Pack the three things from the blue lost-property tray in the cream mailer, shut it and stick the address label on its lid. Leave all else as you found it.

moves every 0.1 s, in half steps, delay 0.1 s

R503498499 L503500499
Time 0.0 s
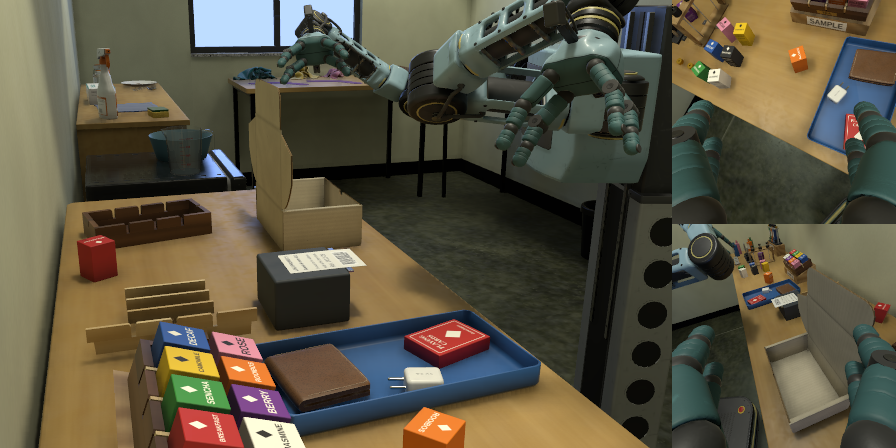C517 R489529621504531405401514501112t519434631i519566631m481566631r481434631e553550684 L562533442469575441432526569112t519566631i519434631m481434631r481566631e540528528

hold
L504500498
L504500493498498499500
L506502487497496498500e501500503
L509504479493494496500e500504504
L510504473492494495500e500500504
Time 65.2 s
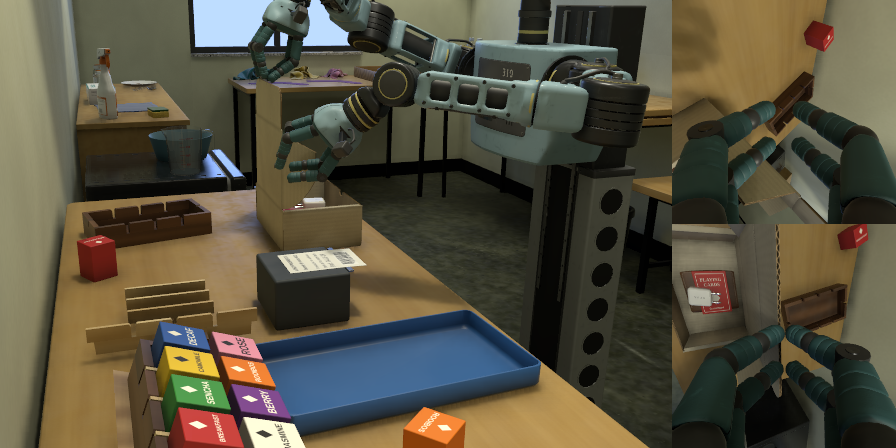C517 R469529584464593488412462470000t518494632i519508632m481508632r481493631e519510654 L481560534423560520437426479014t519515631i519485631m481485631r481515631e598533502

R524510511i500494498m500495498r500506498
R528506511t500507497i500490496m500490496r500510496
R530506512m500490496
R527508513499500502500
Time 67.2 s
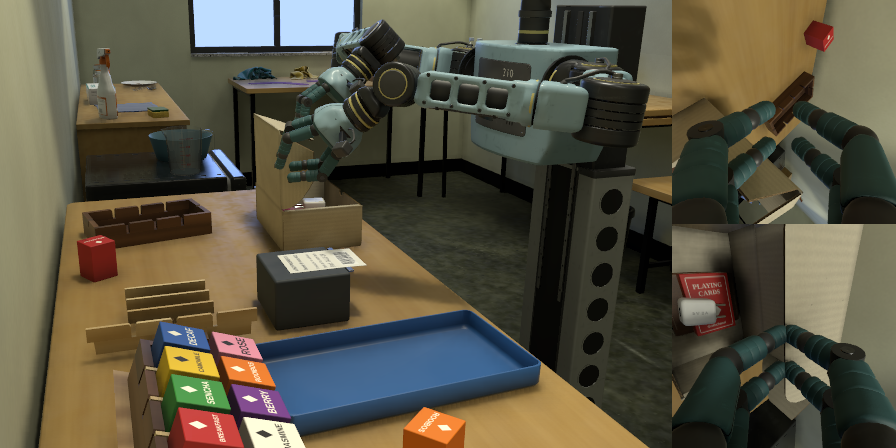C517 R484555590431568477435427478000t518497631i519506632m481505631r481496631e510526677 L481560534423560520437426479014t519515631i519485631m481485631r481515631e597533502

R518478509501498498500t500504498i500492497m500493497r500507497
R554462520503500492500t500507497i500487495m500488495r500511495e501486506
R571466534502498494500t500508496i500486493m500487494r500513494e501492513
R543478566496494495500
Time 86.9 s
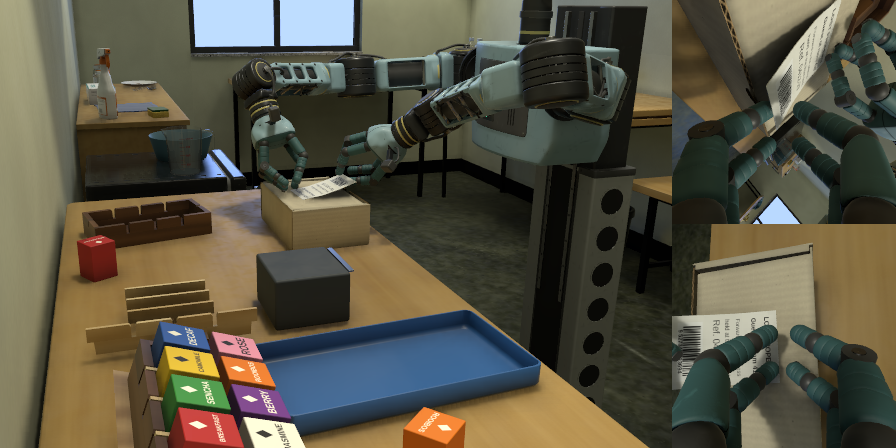C517 R478580584534583456408520468009t519487631i519513631m481510630r481488631e511538664 L506577596426558535433429477014t519515631i519485631m481485631r481515631e579521512

R497510501 L494500498
R497508501m500533505 L488500497
R497506501m500533505 L486500496
R497506501m500533505 L486500496
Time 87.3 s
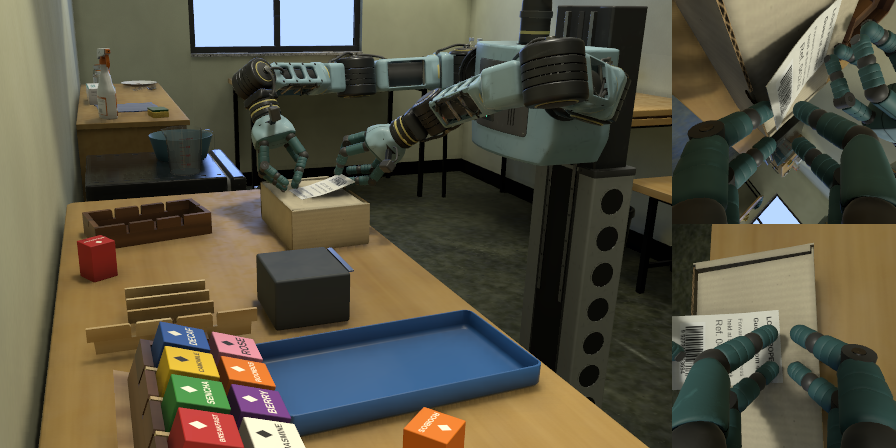C517 R478580584534583456408521468009t519487631i519513631m481511630r481488631e511538664 L505576596426558535433429477013t519515631i519485631m481485631r481515631e579521512

R497506501 L491500496
Rm500532505
hold
Rm500530504
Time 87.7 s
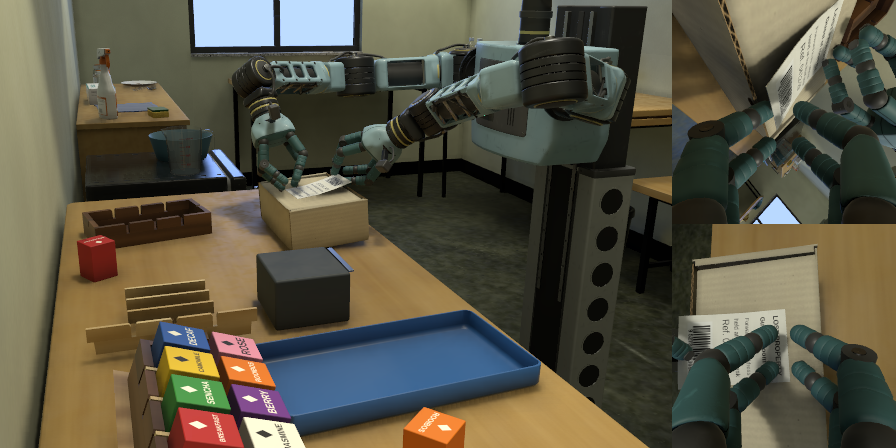C517 R478579584534583456407520468009t519487631i519513631m481515632r481488631e511537664 L504576596426558535433429477013t519515631i519485631m481485631r481515631e579521512

Rm500528504
hold
Rm500527504
hold
Rm500526504 L498502499i500499500
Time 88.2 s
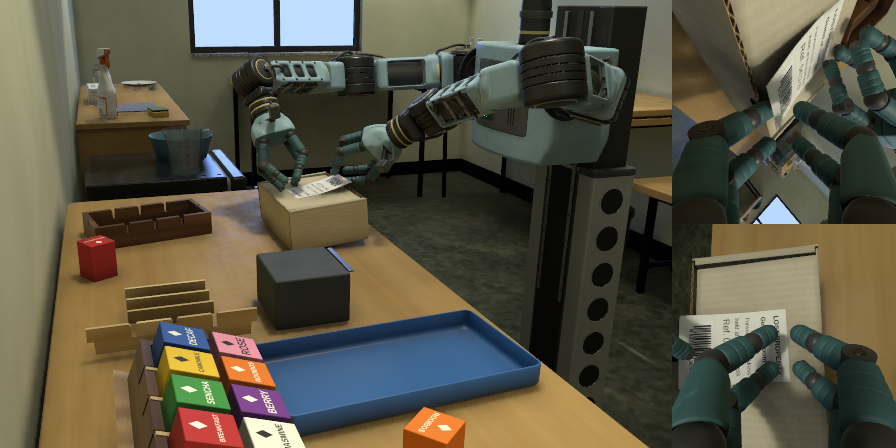C517 R478579584533583456407520468009t519487631i519513631m481516632r481488631e511537664 L504576596426558535433429477013t519515631i519485631m481485631r481515631e579521512

Rm500525504
hold
Rm500524504
Li500500499
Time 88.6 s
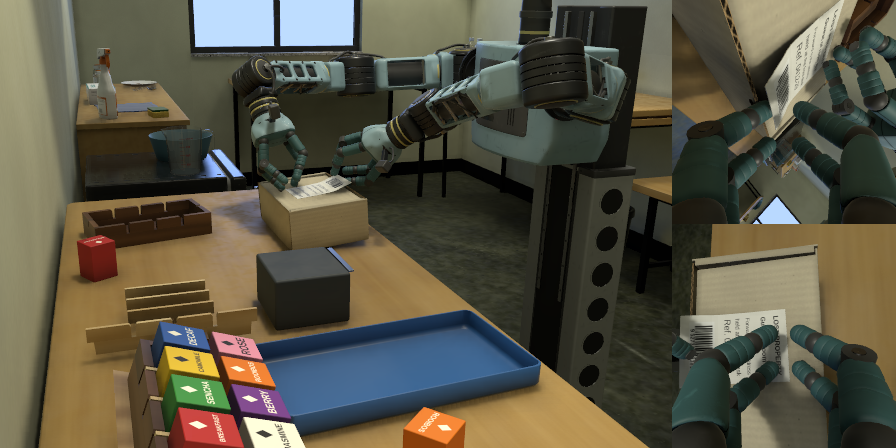C517 R478579584533583456407520468009t519487631i519513631m481515632r481488631e511537664 L504577595426558535433429477014t519515631i519484631m481485631r481515631e579521512

hold
Rm500524504
hold
Rm500523504 Li500501500
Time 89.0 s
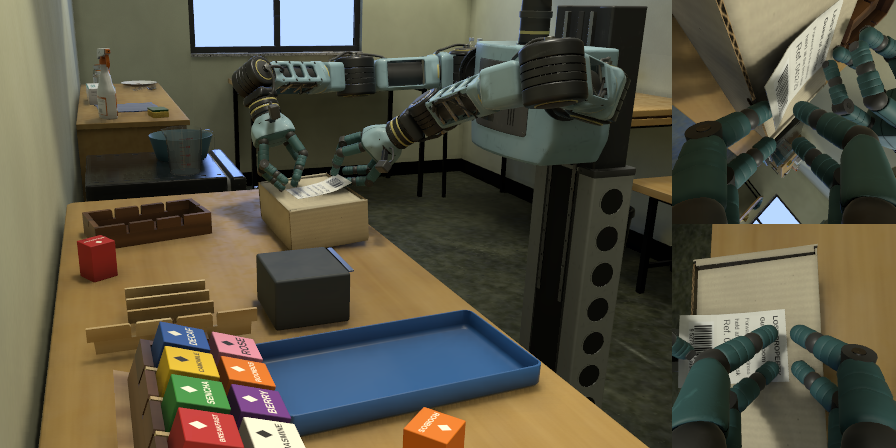C517 R478579584533583456407520468009t519487631i519513631m481514632r481488631e511537664 L504577595426558535433429477014t519515631i519484630m481485631r481515631e579521512

Rm500523503
R500508500
R502506501
R502502501m500522504 Li500500501
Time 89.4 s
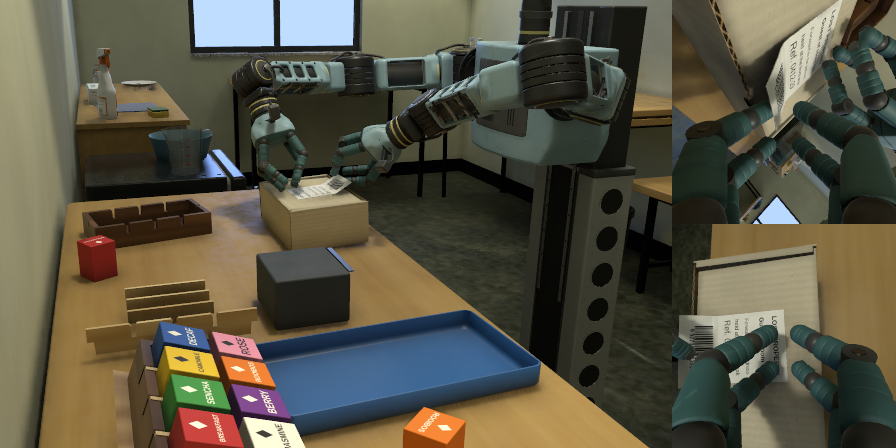C517 R478579584534583456407520468009t519487631i519513631m481516632r481488631e511537664 L504577595426558535433429477014t519515631i519485630m481485631r481515631e579521512

R502498501
R502494501m500518503
R499490502m500515502 L497500501
R497486501m500511502 L496500500
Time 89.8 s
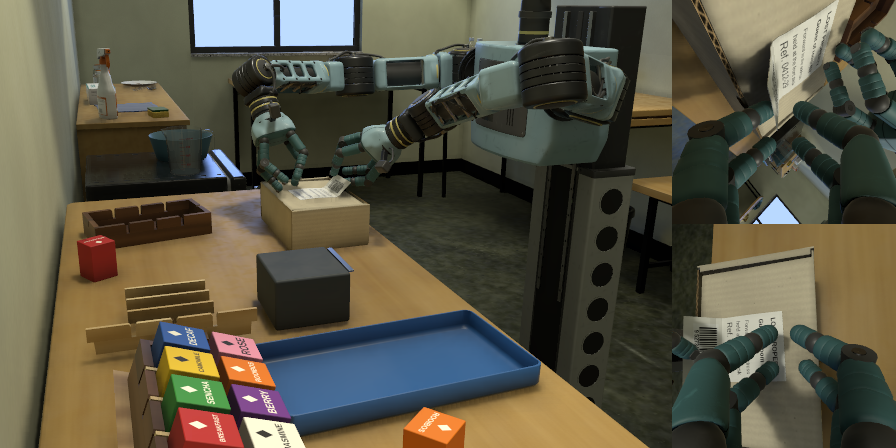C517 R478578584534583456407520468009t519487631i519513631m481523634r481488631e511537665 L504577595426558535433429477014t519515631i519485631m481485631r481515631e579521512

R497482501m500506501 L493500500
R499480502m500497500 L489498498
R503480502m500486497 L488500497
R503484502m500484497 L488500497
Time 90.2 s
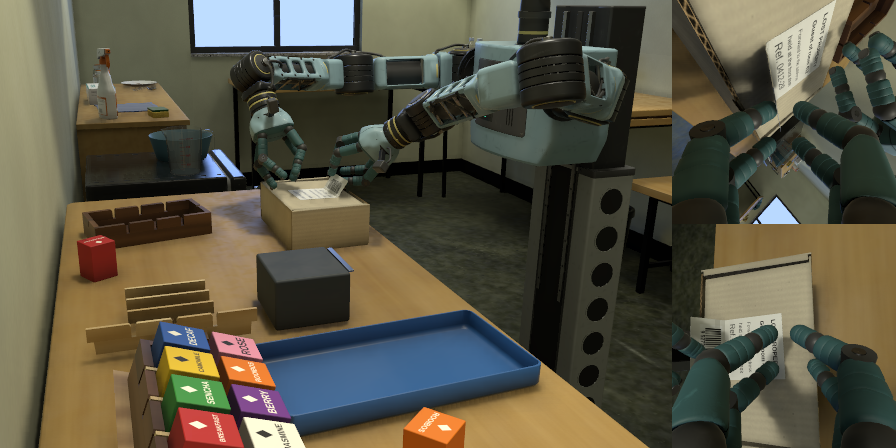C517 R477576584534583456408520468009t519487631i519513631m481529635r481488631e511536664 L502576595427558535433429477012t519515631i519487631m481485631r481515631e579521512

R502488501m500487497 Li500497501
L496502500i500495502
Li500494502
Li500493502
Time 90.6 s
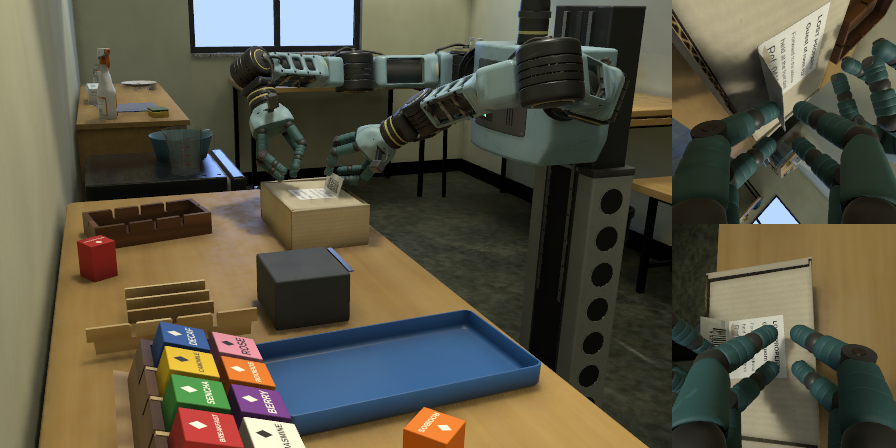C517 R477574584534583456408521468009t519487631i519513631m481514632r481488631e511535664 L501576594426558535433429477010t519515631i519489630m481485631r481515631e578521512

Li500493502
Li500492502
R503500509499500502500 L500500500t500496501i500496502m500506500r500494500
R503502533497498508500 L500498500500496500500t500496500i500498501
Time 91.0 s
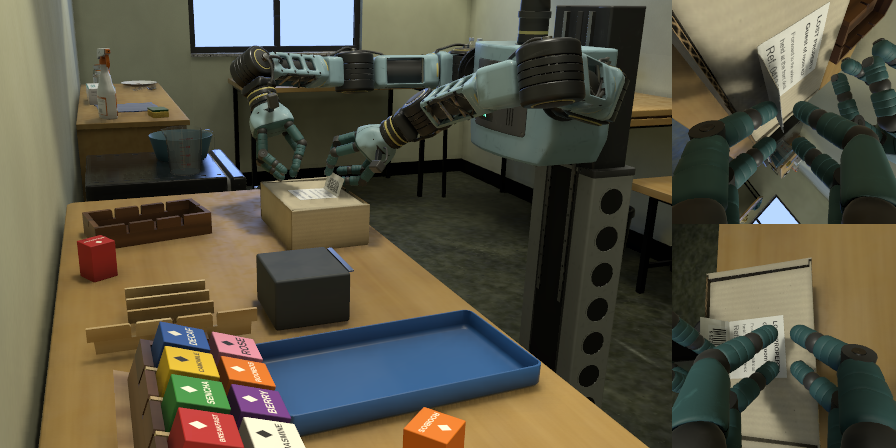C517 R477574584534583456408520468009t519487631i519513631m481514632r481488631e511535664 L501576594426558535433429477012t519515631i519487630m481485631r481515631e578521512

R505502558495498516500 L502494501500494500500t500495500m500506500r500494500
R508502576491496521500 Lt500494500m500506500r500494500
R510506580490496522500 L503496502m500506500r500494500
R509516568493496519500 Lt500495500
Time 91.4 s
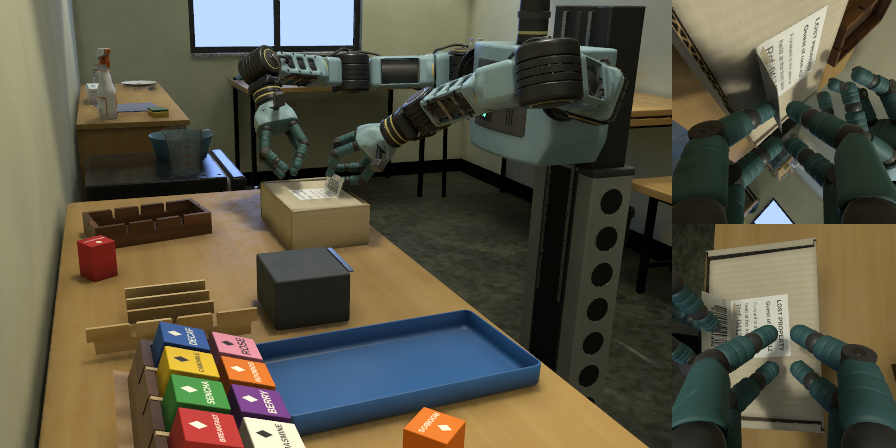C517 R477575594526584453406510466009t519487631i519513631m481514632r481488631e509537681 L501576594426558534434429475006t519507631i519485631m481493632r481507632e578521513

R506528549496498514500 Lt500497498i500507498m500506497r500494497
R503530528 Lt500493497i500514496m500513494r500487494
R504526512 Lt500490495i500520492m500519490r500481490
R502518504 Lt500489494i500519491m500521488r500479488
